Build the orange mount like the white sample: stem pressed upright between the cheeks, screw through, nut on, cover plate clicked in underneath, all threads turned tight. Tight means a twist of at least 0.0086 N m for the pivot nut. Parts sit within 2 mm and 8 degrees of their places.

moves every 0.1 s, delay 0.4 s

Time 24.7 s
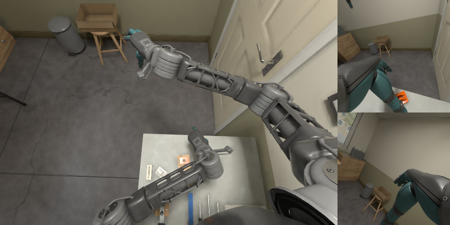C568 R465617365459583537458446574096t515488623i521606624m504606625r487607622e581613309 L537685293528594520558500419072t515512623i515394624m506456574r490460566e459637218

Lt500491492i500511488
L500500500t500489485i501511484
Lt501490484i501510488
Lt501489489i500505494
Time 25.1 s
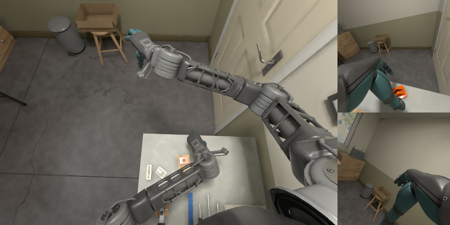C568 R465617365459583537458447574096t515488623i521606624m504606625r487607622e581613309 L537695293528594520558500418051t515499625i515409625m506456574r490460566e461638216

Lt500496496i500502499
Lt500496499i500503500
Lt500497499i501504499r500500499
Lt500499500i500502500r500500499
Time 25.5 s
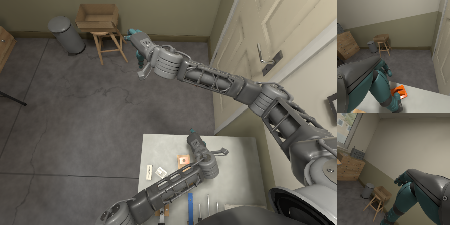C568 R465617365459583537458447574096t515488623i521606624m504606625r487607622e581613309 L537695293528594520558500418030t516485609i516424608m506456574r490460566e461638215

Lt500497499i500504499m500500499
Lt501500500i500499500m499500500r500500501
Lt500498499i500503499m500500499r499500500
L501503500t500501501i500498501m500500501r500500501
L502512501502500498500
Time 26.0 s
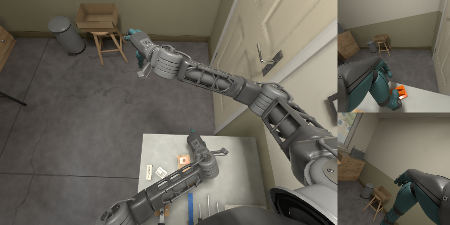C568 R465617365459583537458447574096t515488623i521606624m504606625r487607622e581613309 L537695293528594520558500418020t516478606i517430607m506456574r490460565e461638215

L504520501503500496500e505504491
L503525500503500496500e508505488
L502522500
L501515500501500499500
L500509500
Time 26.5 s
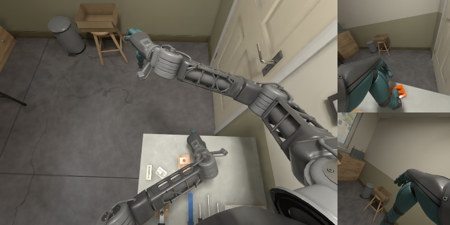C568 R465617365459583537458446574096t515488623i521606624m504606625r487607622e581613309 L538699293530593521558500418021t517478607i517428608m506457574r490460566e461638215

L500507500
L500505500
hold
hold
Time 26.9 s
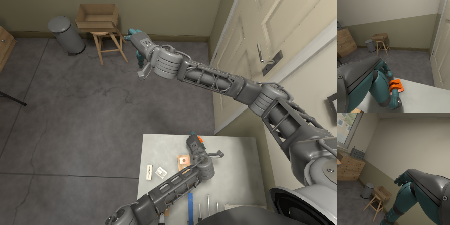C568 R465617366459583537458446574096t515488623i521606624m504606625r487607622e581613309 L539707293533591523558500418022t517479607i517428608m506456575r490460566e464640212

hold
L500500500t501495500i501505500
hold
Li500505500
Lt500498499i500505500
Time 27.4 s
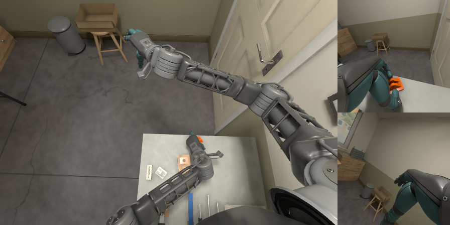C568 R465617365459583537458447574096t515488623i521606624m504606625r487607622e581613309 L539708293533591523558500418022t517479607i517428608m506456575r490460566e465640212

Li500505500
Lt500498500i501505500
Lt500497500i500505500
Lt500496500i500505500
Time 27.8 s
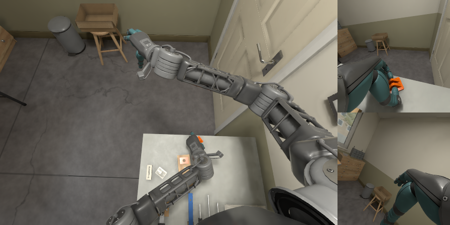C568 R465617365459583537458447574096t515488623i521606624m504606625r487607622e581613309 L539708293533591523558500418014t517474607i517433608m506456575r490460566e465640212

Lt500500499i500501499
Lt501498498i501503497m500500498r500500498
Lt500495497i501505496m500500497r500500497
Li501506497m500500497r500500497
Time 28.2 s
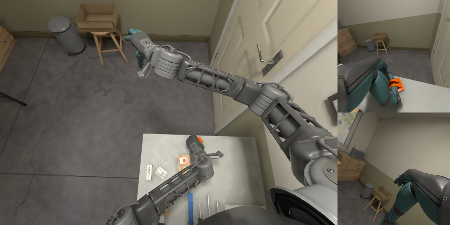C568 R465617365459583537458447574096t515488623i521606624m504606625r487607622e581613309 L539708293533591523558500418009t517472607i518438608m506457574r490460566e465640212

Lm500500497r500500497
Lm500500497r500500497
Lm500500497r500500497
Lm500500497r500500497
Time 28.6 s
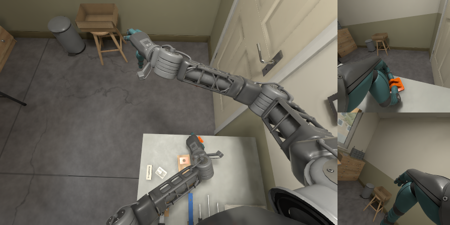C568 R465617365459583537458447574096t515488623i521606624m504606625r487607622e581613309 L539708293533591523558500418009t518471606i518438608m506456572r490460564e465640212

hold
Lm500500497r500499497
hold
L499496500500499500500m500500497
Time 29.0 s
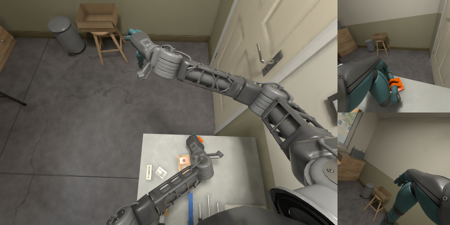C568 R465617365459583537458447574096t515488623i521606624m504606625r487607622e581613309 L539708293533591523558500418009t518470606i518437608m506456568r490460560e465640212

L496486499500498500500m500499498r500499499
L490479499500495500500
L479479498500488500500
L471482496500483500500m500499499r500499499e490503491
L469485495500482500500
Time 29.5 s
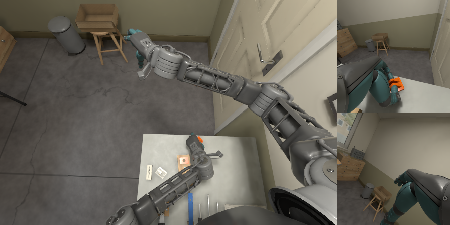C568 R465617365459583537458447574096t515488623i521606624m504606625r487607622e581613309 L538708293533591524558500419008t518470606i518437608m506456565r490459557e465640212

L468489497500482500500
L468494497500482500500
L468498496500482500500
L469500496500482500500e497502493
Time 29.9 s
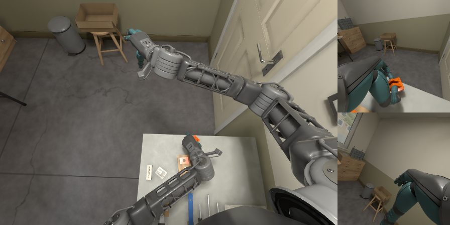C568 R465617365459583537458447574096t515488623i521606624m504606625r487607622e581613309 L531699292529591528570500429009t518470606i518437608m506455563r490458556e461641208

L468500497500482500500e497501495
L468500498500482500500e498501495
L469501497500482500500
L469501496500482501500
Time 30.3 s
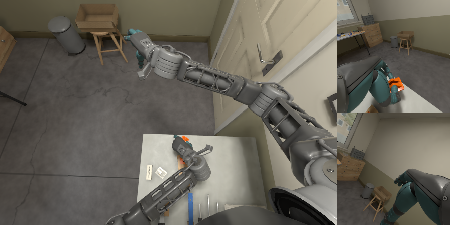C568 R465617365459583537458447574096t515488623i521606624m504606625r487607622e581613309 L515696291520591536588500452009t518470606i518437608m506455562r490457556e458643203

L469500497500482501500
L469500497499482500500
L469501497499482500500
L468502497500482500500e498500500
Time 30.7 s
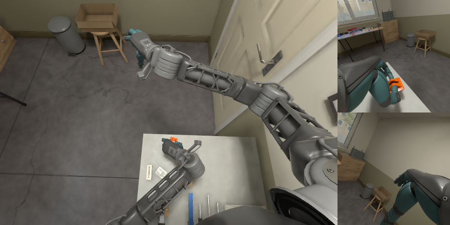C568 R465617365459583537458446574096t515488623i521606624m504606625r487607622e581613309 L502696290511591539597499474009t518470606i518437608m506455562r490457556e458643201

L468506497500482500500e498500501
L468513498500482500500e501500501
L471517498500483500500e503500502
L475517498500486501500
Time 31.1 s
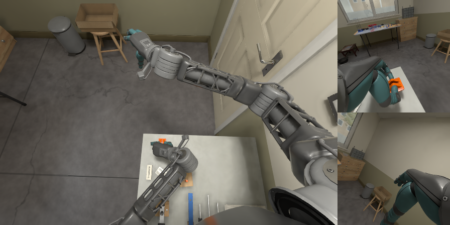C568 R465617365459583537458447574096t515488623i521606624m504606625r487607622e581613309 L487696288498592540600500504009t518470606i518437608m506455562r490457556e458644199

L480514498500489501500
L487510499500492500500
L493506499500495500500
L497502500500498500500
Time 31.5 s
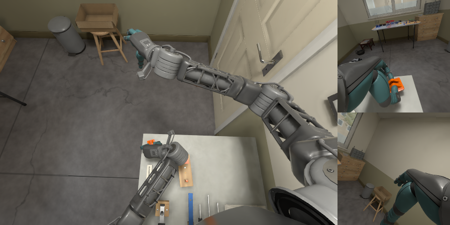C568 R465617365459583537458447574096t515488623i521606624m504606625r487607622e581613309 L475701287490592539596500527009t518470606i518437608m506455562r490457556e458644199

hold
hold
L502502500
L504505500
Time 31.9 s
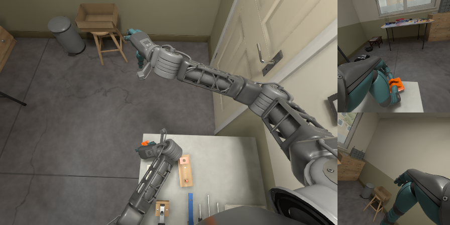C568 R465617365459583537458446574096t515488623i521606624m504606625r487607622e581613309 L468705286484591537592500539009t518470606i518437608m506455562r490457556e459643200

L503505500
L501505500
L500504500
L500503500
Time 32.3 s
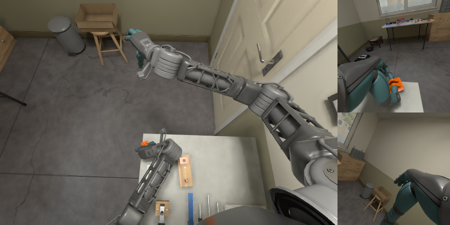C568 R465617365459583537458446574096t515488623i521606624m504606625r487607622e581613309 L468706286484592537592500539009t518470606i518437608m506455562r490457556e459643200

L500502500
hold
L500501500t498497498
hold
